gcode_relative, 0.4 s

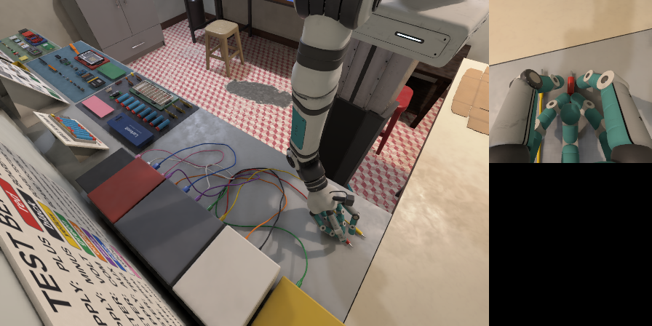R 387 260 16, 11 76 -64, 50 -60 -63, 23, tips 0 -29 147, 27 -9 146, 4 8 146, 12 -17 93, -9 -1 146. Base. Camera 733 250 669, -40 -45 -80, -72 70 -3

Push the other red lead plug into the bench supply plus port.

G91 G1 X0.0 Y-0.7 Z19.0 A0.0 B0.0 C0.0 S20.7
M100 (middle) 3.9 -3.4 0.4
M100 (little) 1.7 -4.3 0.5
